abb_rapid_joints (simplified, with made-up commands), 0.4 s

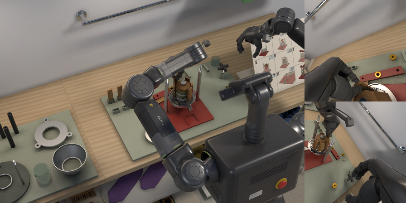R joints 108 63 -58 109 96 -91 19, 460 -260 283, 0 0 -100, 87 50 0, 43, tips 15 18 124, 23 76 125, 6 76 125, -9 40 66, -21 39 59. L joints 122 13 -101 89 77 -91 100, 559 19 172, -1 -1 -100, -90 -43 1, 0, tips 15 -36 125, 16 -54 126, 7 -44 65, -10 -42 57, -22 -41 52. Torso joints 190. Base. Camera -571 635 1434, 61 -28 -74, -42 -91 -1
T_ROB_R: MoveAbsJ [107.6,62.6,-57.9,108.5,95.5,-91.0,18.7], v10, fine, tool0;
T_ROB_R: g_MoveTo 43.1;
T_ROB_R: Set_thumb [15.1,17.5,124.4];
T_ROB_R: Set_index [23.4,75.7,125.4];
T_ROB_R: Set_middle [6.2,75.7,125.1];
T_ROB_R: Set_ring [-9.5,40.2,66.0];
T_ROB_R: Set_little [-21.0,39.5,59.5];
T_ROB_L: MoveAbsJ [122.1,12.5,-100.8,88.8,77.0,-91.2,100.2], v10, fine, tool0;
T_ROB_L: g_MoveTo 0.0;
T_ROB_L: Set_thumb [14.9,-36.0,124.7];
T_ROB_L: Set_index [16.1,-54.4,126.3];
T_ROB_L: Set_middle [6.7,-44.1,64.8];
T_ROB_L: Set_ring [-10.4,-41.8,57.1];
T_ROB_L: Set_little [-21.8,-41.3,52.0];
Set_torso [189.5];
Set_base [0.0,0.0,0.0];

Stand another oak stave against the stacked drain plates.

T_ROB_R: g_MoveTo 42.9;
T_ROB_R: Set_thumb [15.0,17.8,124.4];
T_ROB_R: Set_middle [6.1,75.8,125.1];
T_ROB_R: Set_ring [-9.5,40.1,65.9];
T_ROB_R: Set_little [-21.6,39.5,59.6];
T_ROB_L: MoveAbsJ [121.8,12.5,-100.9,88.9,76.8,-91.0,100.4], v10, fine, tool0;
T_ROB_L: Set_thumb [16.0,-45.4,121.7];
T_ROB_L: Set_index [17.5,-46.0,123.2];
T_ROB_L: Set_middle [6.7,-44.3,65.4];
T_ROB_L: Set_ring [-10.5,-42.0,57.0];
T_ROB_L: Set_little [-21.4,-41.3,51.8];
Set_base [0.0,-0.1,0.0];
